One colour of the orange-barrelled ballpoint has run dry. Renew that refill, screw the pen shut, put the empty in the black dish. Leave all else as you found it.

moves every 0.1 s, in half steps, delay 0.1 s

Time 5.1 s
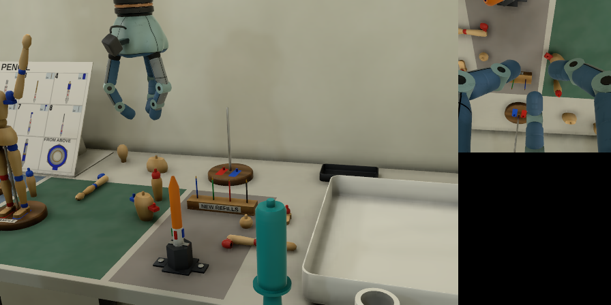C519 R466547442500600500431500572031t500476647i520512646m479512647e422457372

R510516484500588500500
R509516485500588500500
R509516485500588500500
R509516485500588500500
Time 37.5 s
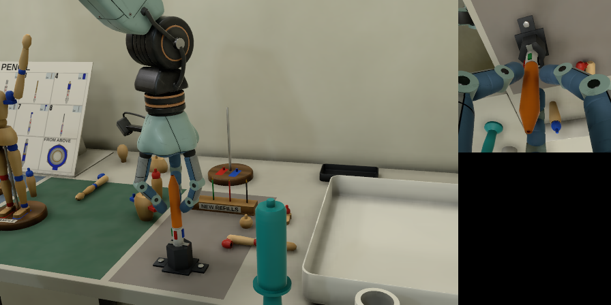C519 R476581425500600501588500547019t500480646i511507647m484511647e430461379

Ri495498500
Ri495498500
Ri497499500
Rt500505498i493496495m508494496
Rt500513494i483490487m518488489
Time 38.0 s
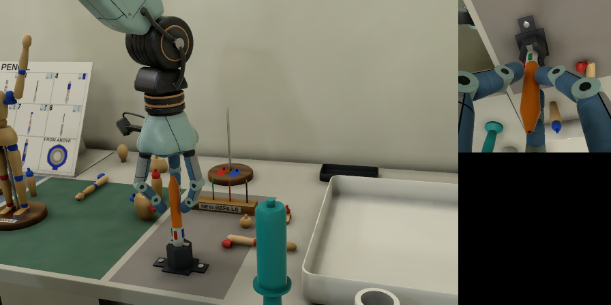C519 R476581425500600500588500547016t500480646i508505648m484511647e430461379

R500500500500496500500t500521489i474485478m527482481
R499500498500458500500t500519489i472484475m529481478
R497498497500412500500i472486476
R500498497500390500500i473488477m524481480
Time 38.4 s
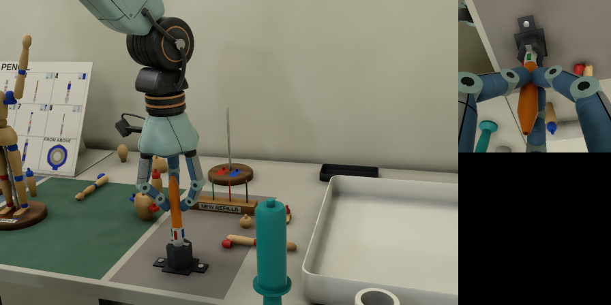C519 R477581425500600500582500558006t500487643i506500645m489510645e430461379

R505496496500384500500t500516491i475493480m512480487
R506496498500382500500m510486490
R508496501502384499500
R510496502502384499500t500517490
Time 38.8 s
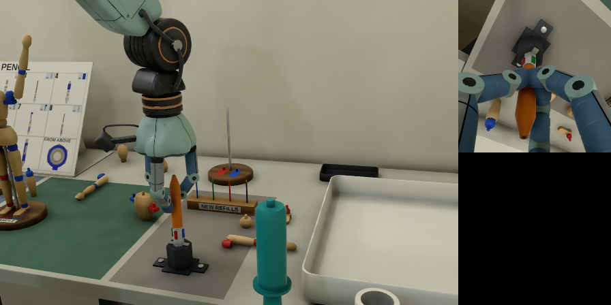C519 R475581424499600500512500599001t500488643i503494642m504506638e430461379

R512496506502384499500t500518490i474493480
R512496508502384499500
R512496511503384497500
R511498514504384499500m509487489
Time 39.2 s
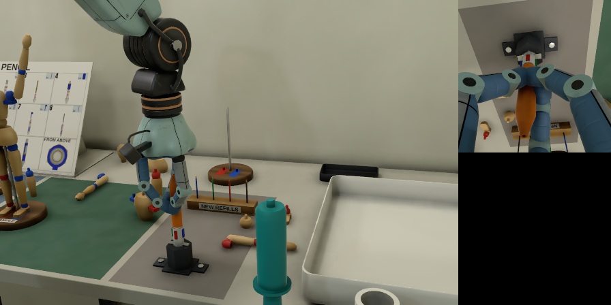C519 R475581423499600499433500574003t500487644i504493642m506505638e430461379

R508498516503384500500t500520488i472494479
R505496519502382499500
R502494519502388499500
R500494518503424500500m506486491
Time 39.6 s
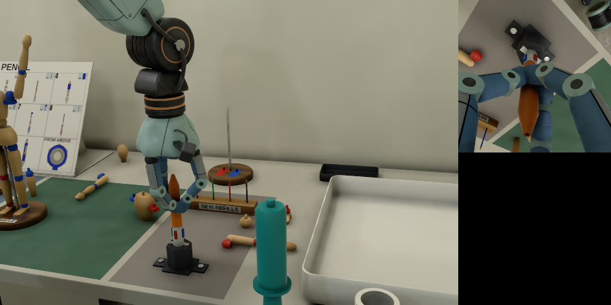C519 R477581422500600499401500489007t500487644i506491643m509506636e430461379

Rt500521488
hold
R494494515t500495502i497512504m483496511
Ri508512504m474502512
